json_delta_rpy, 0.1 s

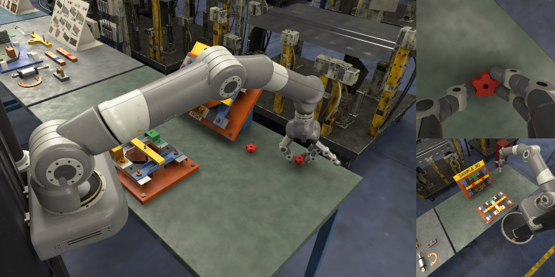R 810 67 37, 8 -6 -100, 81 -58 10, 31, tips 0 -29 176, 30 15 179, 0 25 178, -30 125 157. Base. Camera 105 -615 812, 35 72 -60, 90 -43 1

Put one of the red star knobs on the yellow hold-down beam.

{"arm": {"position": {"x": -7.5, "y": 2.5, "z": 9.4}, "rotation": {"roll": 0.0, "pitch": 0.0, "yaw": 2.0}, "index": {"index_x": 0.0, "index_y": -1.3, "index_z": -0.8}}}
